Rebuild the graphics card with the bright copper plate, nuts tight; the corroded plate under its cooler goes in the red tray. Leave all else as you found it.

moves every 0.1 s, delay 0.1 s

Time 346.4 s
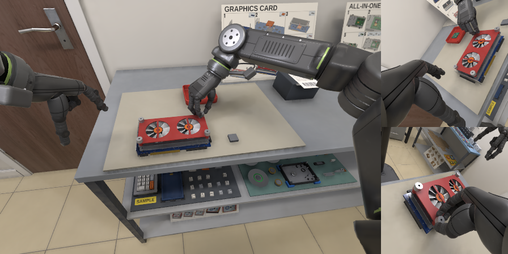C545 R507582343500600500413500450009t513527604i520548606m505550605r492534555l482533550e580539307 L448557306501600500472500404081t513511603i520411604m505410605r492466555l482468550e380521239

R501499499500502500500i498493498m499494498l501501498
R501499499500515500500t500507498i498495498m499495498r500500498e510494494
R501500499500531500500r500500498l500500498
R501500500500548500500r500500498l500500498
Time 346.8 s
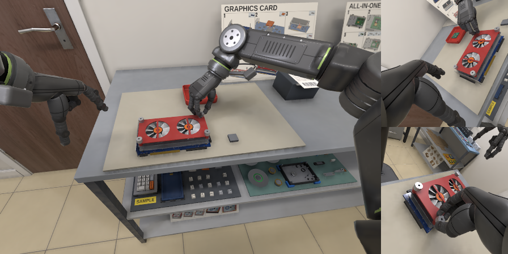C545 R508582343500600500411500454008t513528604i520548605m505550605r492534552l483534547e581538307 L448557306500600500472500404081t513511603i520411604m505410605r492466555l482468550e380521239

R501499500500559500500t502508497i499494498r500500498e529474475
R501499500501565501500t503510497i499493498m500494498r500500498l500500498
R500499499501567501500t504511496r500500498
R500499499501566502500t504510497i498492497r500501498l500501498e490438473
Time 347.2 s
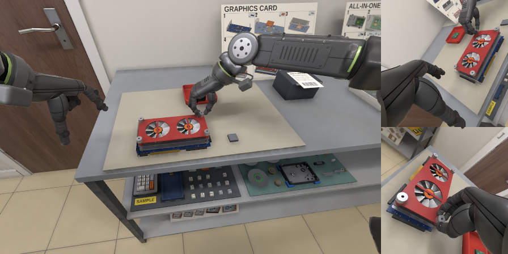C545 R508582343502600500401502511007t511529604i520549605m505550605r492534550l482534545e590531300 L447557306501600500472500404081t513511603i520411604m505410605r492466555l482468550e380521239

R501499499501565502500t505510497i498494498m500493497e477440478
R501499498501565502500t507511497m500495497e475460489
R501499499501567501500t509509498r500501499e477486503
R501499500502569501500t509510497m499492496l500501500
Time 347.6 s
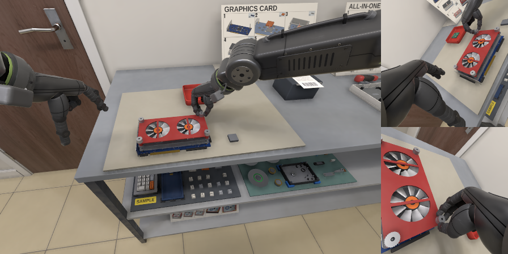C545 R508582343502600499434502575006t508530603i521548605m505550605r492535548l482534543e586514293 L448557306501600500472500404081t513511603i520411604m505410605r492466555l482468550e380521239

R501499501502570501500
R502498501502570500500i498494498m499490496r499501499e444483510
R502499501502570499500t504511497e432477504
R502499499501566499500t504512496i498493497m500493497e426474497
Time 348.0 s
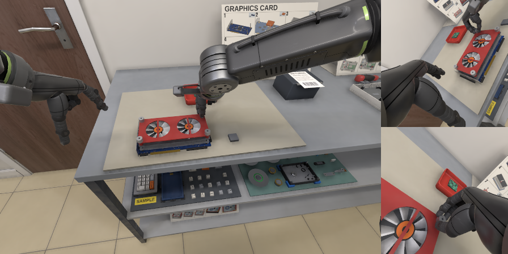C545 R508582343500600498504502600007t513529604i520547605m505549604r492535547l482535543e574510296 L448557306501600500472500404081t513511603i520411604m505410605r492466555l482468550e380521239

R502498499501560499500e431480494
R501498499501543499500m500495498
R501498499501525499500
Rt505512496i498495498m500495498
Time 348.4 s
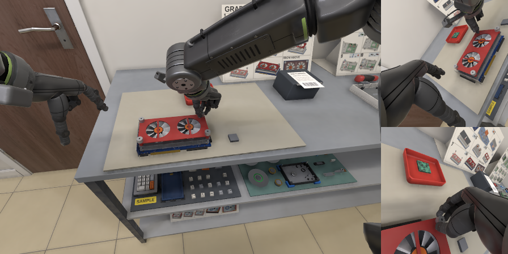C545 R508582343500600499565501576007t512528604i520547605m505548604r491536547l482535543e554503295 L448557306501600500472500404081t513511603i520411604m505410605r492466555l482468550e380521239

Rt505510497i498496498m500496498 L502499499
Rt506512497m500495498
Rt506513496i499494498
Rt504508498i499496499m500497499
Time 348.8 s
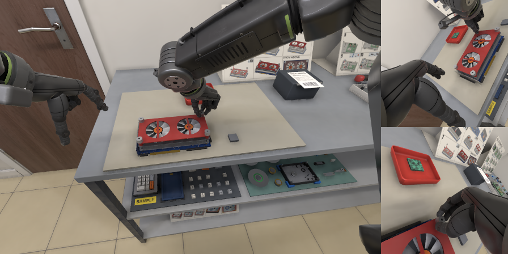C545 R508582343500600500572500569007t512528604i520547605m505549605r491536547l482535543e550503295 L448557306501600500472500404081t513511603i520411604m505410605r492466555l482468550e380521239

R502499499t501501500i500499500m500499500
Rt500499500i500501500m500501500
R502499499500499500500t500498500i500502500m500502500
R501499499500491500500t500498500i500502500m500502500
R501500499500470501500t500498500i499502500m500503500
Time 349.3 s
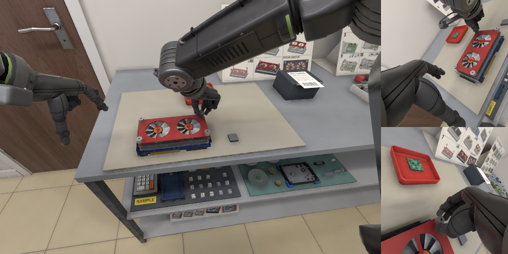C545 R508582343500600500572500570012t511525605i520549605m505550605r491536547l482535543e550503295 L448557306501600500472500404081t513511603i520411604m505410605r492466555l482468550e380521239

R501500499500449501500t501496500i500507500m500505500r500499502l500499502
R501500498500435501500t501497500m500505500r500499503e568517503
R501499497500429501500i500505500r501497504l501498505e581536507
R501499498501427501500r500499505l500499502e582546506
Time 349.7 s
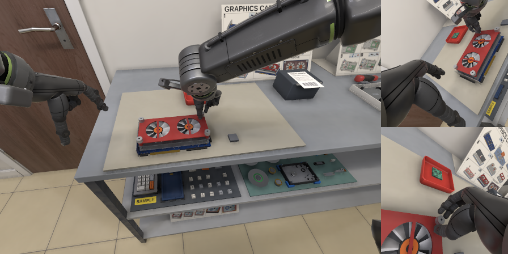C545 R508582343500600499526501597020t512522605i520555605m505555605r491535549l481535545e562504294 L448557306501600500472500404081t513511603i520411604m505410605r492466555l482468550e380521239

R502499500501426501500l501498503
R502499500502426501500r500500502l501499502
R501498500502426502500t501506500i500496500m501496500r500500503l501500503e545548501
R501498501501426502500i500495500m501495500l500500502
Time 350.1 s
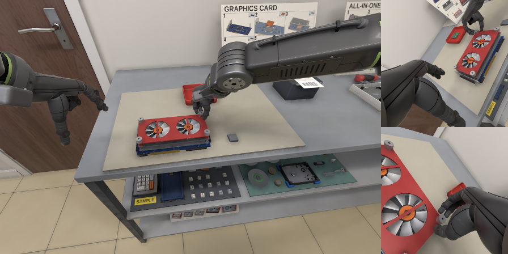C545 R507582343502600498446503584021t512522605i520556605m505556605r492534553l482532548e585517296 L447557306501600500472500404081t513511603i520411604m505410605r492466555l482468550e380521239

R502498501501435503500i500499500
R501498500501455504500t500505500m500495500
Rt499500500m500495500
R499499496500491502500t500499500m500495500
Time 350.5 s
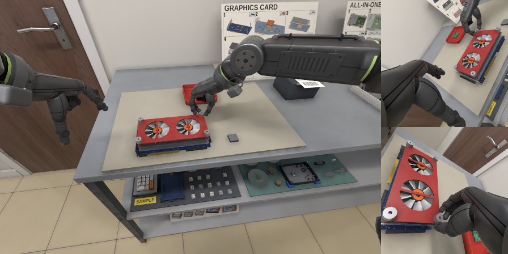C545 R508582343501600500406501535015t513528605i519560606m506550605r492534555l482533550e593531297 L448557306500600500472500404081t513511603i520411604m505410605r492466555l482468550e380521238

Rm500495500
Rm500495500
R500500496499505500500t500503499m500499499
R500499496499519500500t500508498i501493498m499498498r500500499l500500499
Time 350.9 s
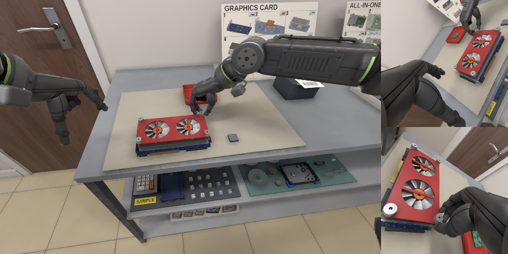C545 R508582343500600500405500532013t513526605i518559606m506544605r492534555l482533550e593533298 L448557306500600500472500404081t513511603i520411604m505410605r492466555l482468550e380521238

R500499495500535500500t501513497i501491498m499497498r500500497l501500498
R499499496500549500500t502514496i500489498m499496498
R499498496500559500500t503513496i500490498m500496498l501501498
R498498497500564501500i500492498m500496498r500500498l501500498
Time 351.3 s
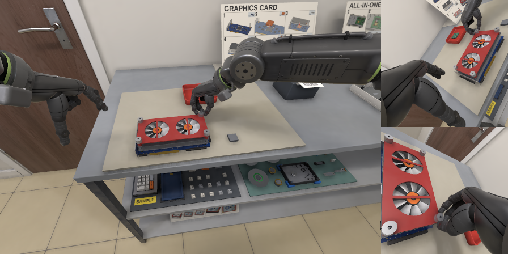C545 R508582343501600499425501566004t510532604i519555606m505542603r492534553l482533548e593527296 L447557306500600500472500404081t513511603i520411604m505410605r492466555l482468550e379521239

R497498499501566501500t504511496i500493498r500500498e460466505
R497497500502567500500t506510497r500500498l500500498e449467507
R498497500502567500500r500500498l500500498e440468507
R497498499502568499500t509509497i499496499r500500498e429464501
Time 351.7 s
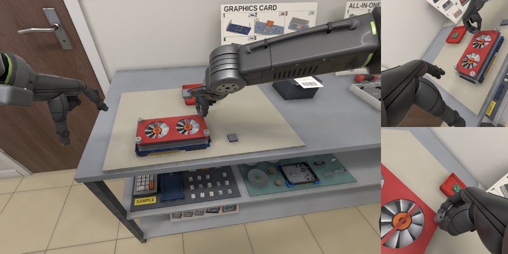C545 R508582343500600498487502599000t507534603i520552605m505540603r492533551l482533546e582517297 L447557306500600500472500404081t513511603i520411604m505410605r492466555l482468550e379521239

R497498499502566499500t507509497i499495498m500497499r500500498l500501498e420461493
R498497499502562499500r500501498e424470492
R497497500502552499500i499496499
R497497500502534499500l500501499
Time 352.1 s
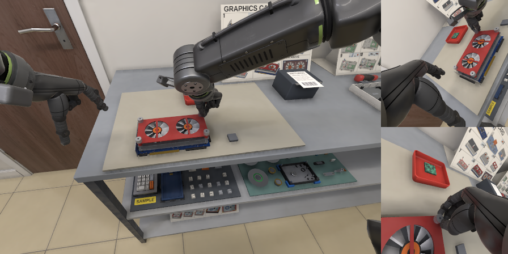C545 R508582343499600499555501583000t506536602i519550604m505542604r492534548l482534544e560505296 L447557306500600500472500404081t513511603i520411604m505410605r492466555l482468550e380521239

Rr500501499
hold
hold
R498499501500501500500m499493497r499501499
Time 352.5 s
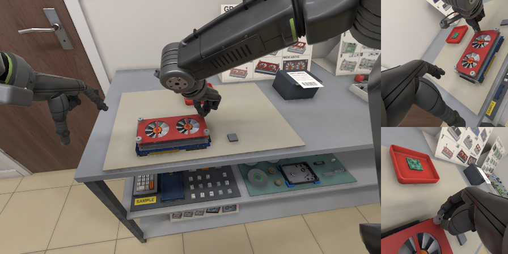C545 R508582343500600500572500570000t506536602i519550604m505544605r492535547l482535543e552504296 L447557306500600500472500404081t513511603i520411604m505410605r492466555l482468550e379521239

Ri500497499
hold
Rt508504499i500499500m500497498r500500501l500500501
Rt507493501i500505500m501507499r500499505l501498502
Rt507484502i500510501m501515500l500499504
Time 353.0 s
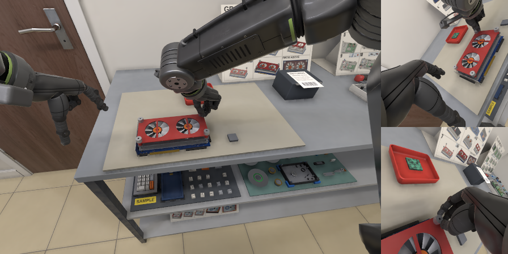C545 R508582343500600500572500569000t506535602i519550605m505544605r491535547l482535543e552504296 L447557306500600500472500404081t513511603i520411604m505410605r492466555l482468550e380521239

Rt507483502i501510501m500516500r500499506l501499506
Rt509485502
R500499499t504493500i500503500m500505500r500499503
Rt501498500r500500502l500500501
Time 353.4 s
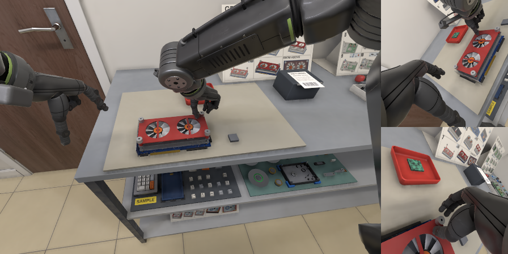C545 R508582343500600500572500569029t513518604i520560605m505560605r491534554l482533549e552504296 L448557306501600500472500404081t513511603i520411604m505410605r492466555l482468550e380521239

Rt499501500
hold
hold
R501488499e497491492 L505504506500496500500t500491501i500504501m500505500
R503477497500498500500t500497500i500503500m500503500e498484485 L509508514500492500500t500486501i500510501m500510500
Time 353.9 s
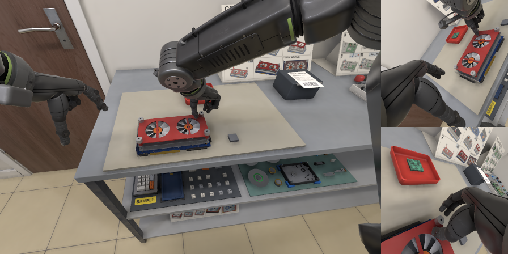C545 R508582343500600500572500569030t513517604i520560605m505560605r491534555l482533550e552504296 L448557306501600500472500404081t513511603i520411604m505410605r492466555l482468550e380521239

R507470493500491500500t500492500i500509500m500509500e511479479 L514514522500487501500t500485501i500512501m500511500
R513471487500481500500t500486500i500514500m500514500e528481478 L517517528500485501500t500487500i500512500m500511500
R520474480500468500500t500483500i500517500m500517500e550484475 L519520532500483500500t499487500i500511500m500512500
R527476474500457500500t500482500i500518500m500518500e570491471 L520520534501482500500t500486500i500511500m500512500
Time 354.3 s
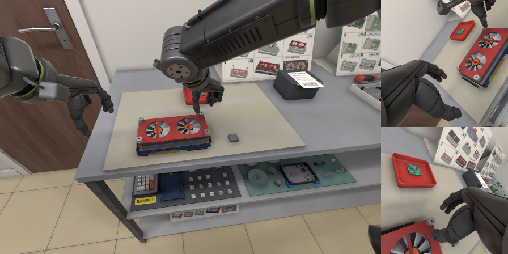C545 R509574342500600500566500575045t513511605i520568605m505568605r491534555l482533550e555498290 L451561312500600499483499401060t513495605i520424606m505422605r492466555l482468550e385516246

R531476469500449500500t500484498i500515499m500516500e587505471 L520521534501481500500t500487500i500511500m500512500
R532477466500445500500e600526474 L520521534501481500500t500495500i500511500m500512500
R533477465500444500500e603548477 L519521534501481500500t500497500i500505500m500511500
R534477465500444500500e597564477 L519521534501482500500t500498500i500506500m500506500
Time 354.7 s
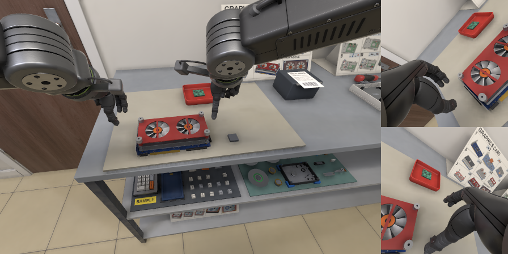C545 R518566333500600500520500598080t513491604i520588605m505588605r491534555l482533550e580498281 L457568323500600499503499400031t513481605i520437606m505436606r492466555l482468550e395510258

R533477467500445500500t500499500e583569475 L517519530501483500500t500499500i500502500m500501500
R531479470500450500500e564562474 L514516525501486500500t500494499i500505499m500502499r500500499l500499500
R522485478500464500500 L508510516501490500500t500499500i500502500r499500500
L504505508t500495499i500504499m500504499r500500499
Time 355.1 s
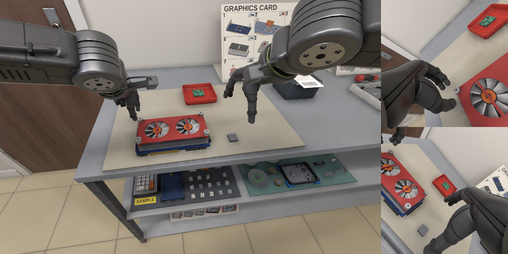C545 R528559322500600500460500592080t513489603i520589604m505590605r491534555l482533550e608518273 L462574334500600499522499403024t513479604i520442605m505442605r492466555l482468550e406509269

Lt500501500i500499500m500500501r500500501
Li500499500
L499500499m500498500
hold
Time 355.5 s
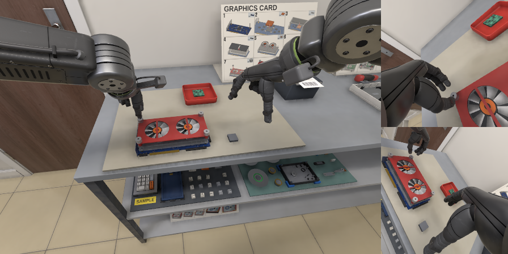C545 R531557319500600500444500583080t513489603i520589604m505590605r491534555l482533550e613524270 L463575336500600500527500404021t513477604i520444605m505444606r492466556l482467550e409509272

hold
hold
L498499499
hold
hold
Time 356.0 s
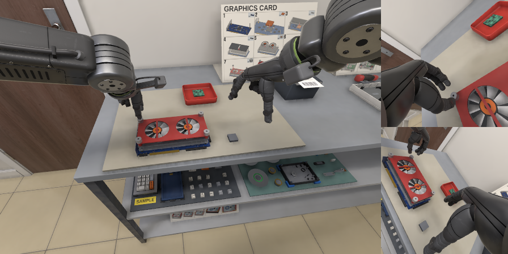C545 R531557319500600500445500583080t513489603i520589604m505590605r491534555l482533550e613524270 L463575336500600500527500404022t513478604i520443605m505443605r492466556l482467550e409509272

hold
hold
L499507499
L499513499
L499517499
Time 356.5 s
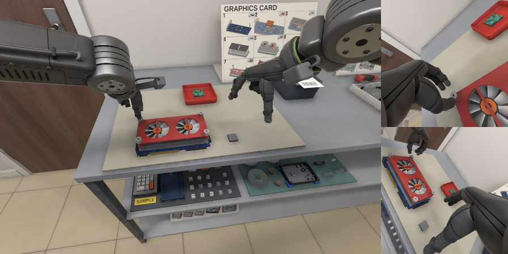C545 R531557319500600500445500583080t513489603i520589604m505590605r491534555l482533550e613524270 L463576336500600500527500404022t513478604i520443605m505443605r492466556l482467550e408509272

L499516499t500498500i500503500m500502500
Lt500496500i500505500m500504500
hold
Lt500496500i500505500m500504500
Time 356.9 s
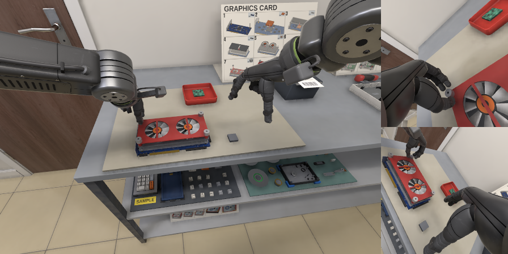C545 R531557319500600500445500583080t513489603i520589604m505590605r491534555l482533550e613524270 L463581336500600500527500404017t513476604i520446605m505445605r492466556l482467550e408511274

Lt500497500i500505500m500504500
Lt500497500i500505500m500504500
Lt500497500i500501500m500504500
Lt499500500i500502499m500501500
Lt500495499i499504499m500502499r500500499
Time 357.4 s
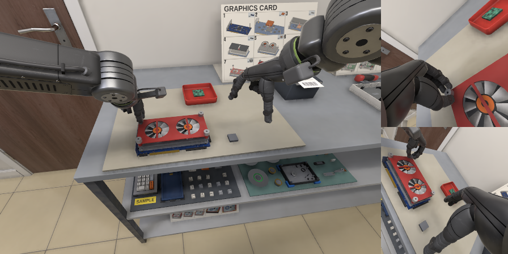C545 R531557319500600500445500583080t513489603i520589604m505590605r491534555l482533550e613524270 L463581336500600500527500404010t513473605i520450606m505449606r492466556l482467550e408511274

Lt501490497i499507498m500504498r500500497l500500498
Lt501491497i499506498
L500500499500508500500t501491497i499506498m500505498l501500498
L500500499500522500500r500500498l501499498
L499500499500539500500r500500498e472514488
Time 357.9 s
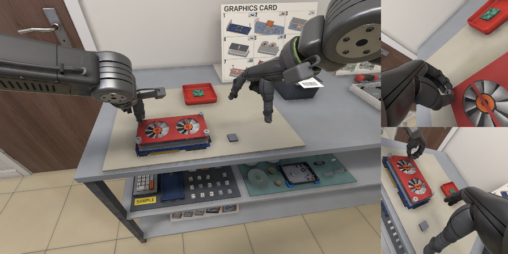C545 R531557319500600500445500583080t513489603i520589604m505590605r491534555l482533550e613524270 L463581336500600500523500403008t513471604i520451605m505450605r492466553l482467548e408512274

L499500499500552500500r500500498l500500498
L499500499500561499500t500491497i498506498m500505498r500500498l500500498
L500500499501565499500t498489497i498507498m500506498r500500498
L500499499501566499500t498488496i498509497r500500498l500500498
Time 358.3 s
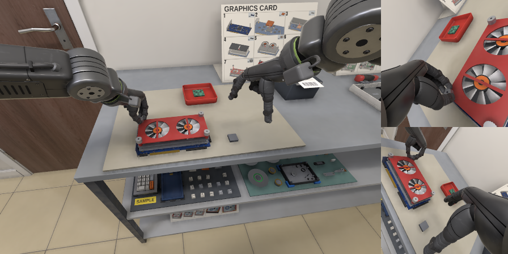C545 R531557319500600500445500583080t513489603i520589604m505590605r491534555l482533550e613524270 L463582336499600498466498406007t515470604i520451606m505450605r492466551l482466545e398517270

L499499499502566498500t497489496m500507497r500499498
L499499500501566498500t495490496i499507497l500499498
L499499500500567497500l500499499e506540524
R499500499 L499499500500566497500
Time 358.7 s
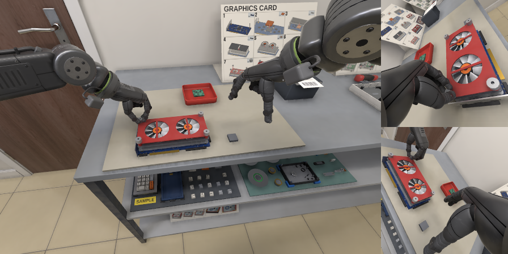C545 R531557319500600500445500583080t513489603i520589604m505590605r491534555l482533550e613524270 L463582336497600499412497453004t519469603i520453605m505451605r492466548l482466543e392531272

L500499499500562497500t491491497r500499499
L500499499500549498500
L500499500500530498500t489494498i499504499m500507497
Lt494493498i499505499m500506498r499499499
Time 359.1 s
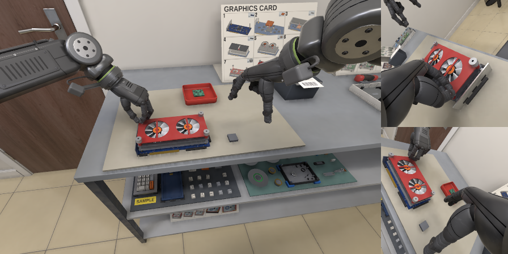C545 R531557319500600500445500583080t513489603i520589604m505590605r491534555l482533550e613524271 L463582336499600500400499509001t520466603i520455604m505451605r492465548l482465543e397541280

hold
hold
Lt493492497i499506498m499507497
L499499500499500501500t494492497m499506497
Lt493498499i499501499m500502499r500500501l500500501
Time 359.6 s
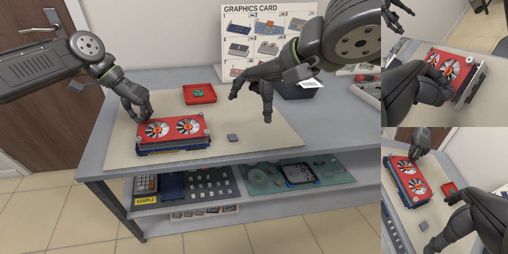C545 R531557319500600500445500583080t513489603i520589604m505590605r491534555l482533550e613524271 L463582336501600500402500522000t521465603i520456605m505452605r491464547l482465543e399542283

Lt492509501i500491500m500493500r500500503l500501503
Lt492516501i501486500m501488500r501503506l501502506
Lt491517501i500484500m500488500r501502507
Lt492514500i500490500r500501505
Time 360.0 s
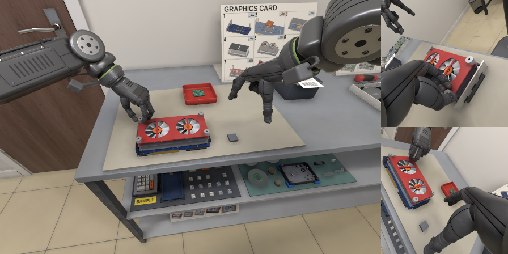C545 R531557319500600500445500583080t513489603i520589604m505590605r491534555l482533550e613524271 L463581336500600500402500522017t516475604i520446605m505444605r492466551l482467547e400542283

Lt498505500m500497500
Lr500500501l500500501
Lt501499500l500500501
hold
hold
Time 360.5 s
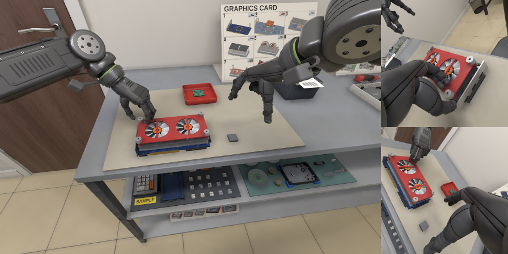C545 R531557319500600500445500583080t513489603i520589604m505590605r491534555l482533550e613524270 L463581336500600500402500522031t512483604i520439605m505439605r492466555l482467550e400542283

L500489498e502493500
L499479497500499500500t500504500i500496500m500496500e501489498
L497472493500493500500t500509500i500490500m500490500e495485492
L494472488500485500500t500514500i500486500m500485500e486485484
L490475481500474500500t501517500i500483500m500483500e474484471
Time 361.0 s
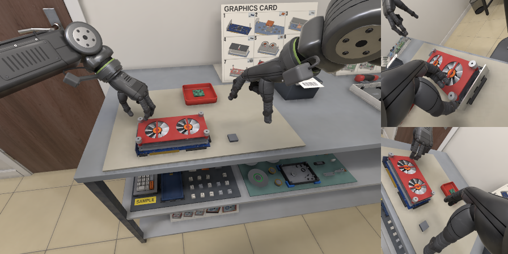C545 R531557319500600500445500583080t513489603i520589604m505590605r491534555l482533550e613524270 L462577335500600499402500520038t512486604i520435605m505435605r492466555l482467550e399539281

L487478474500464500500t501518500i500482500m500482500e466482459
L484480469500456500500t501515499i500487499m500486500e463481450
L483481466500452499500t500509499i500493499e465481445
L483480464500450499500i500498499
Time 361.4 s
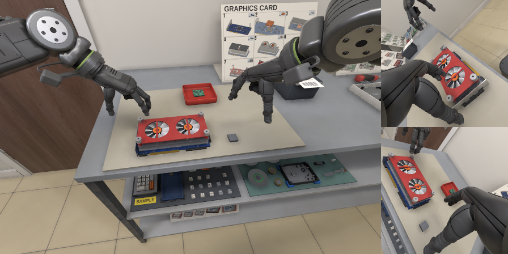C545 R531557319500600500445500583080t513489603i520589604m505590605r491534555l482533550e613524270 L459569328499600500401499484081t513507604i520413605m505414605r492466555l482467550e390533270

L483480463500450499500
L483480463500450499500
L483481464500450499500
L483481465500451499500e492487461
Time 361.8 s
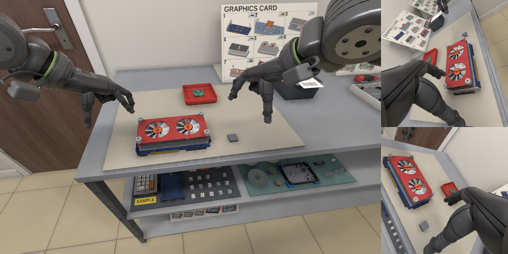C545 R531557319500600500445500583080t513489603i520589604m505590605r491534555l482533550e613524271 L453563317499600500425499434081t513510603i520414605m505411605r492466555l482467550e381527252

L484483468500454499500e497486469
L488487478500467500500
L494493488500481500500
hold
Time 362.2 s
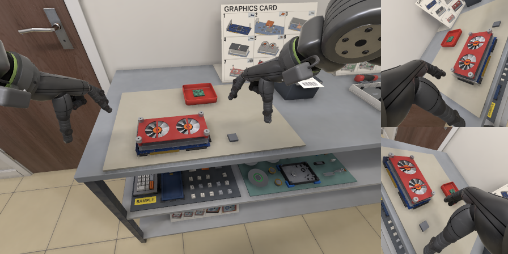C545 R531557319500600500445500583080t513489603i520589604m505590605r491534555l482533550e613524271 L448557307500600500466500406081t513510603i520414605m505411605r492466555l482467550e379524241

L499499498
hold
hold
hold
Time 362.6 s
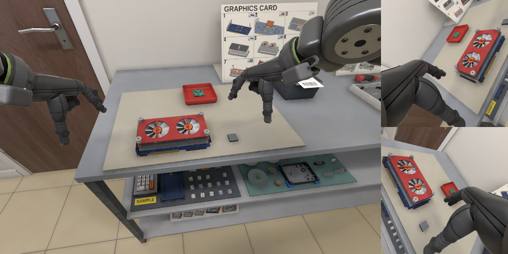C545 R531557319500600500445500583080t513489603i520589604m505590605r491534555l482533550e613524271 L447557306500600500473500404081t513510603i520414605m505411605r492466555l482467550e379523240

hold
hold
hold
hold
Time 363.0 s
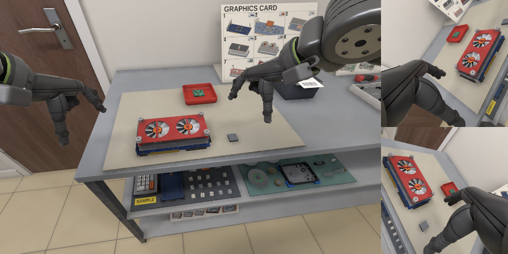C545 R531557319500600500445500583080t513489603i520589604m505590605r491534555l482533550e613524271 L447557306500600500473500404081t513510603i520414605m505411605r492466555l482467550e379523240

hold
hold
hold
hold
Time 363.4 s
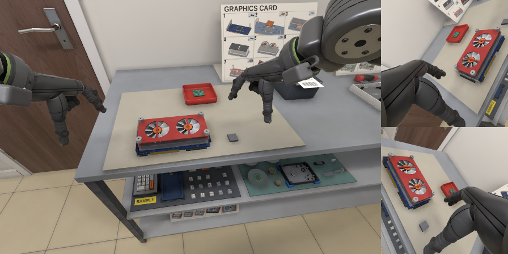C545 R531557319500600500445500583080t513489603i520589604m505590605r491534555l482533550e613524271 L447557306500600500473500404081t513510603i520414605m505411605r492466555l482467550e379523240

done
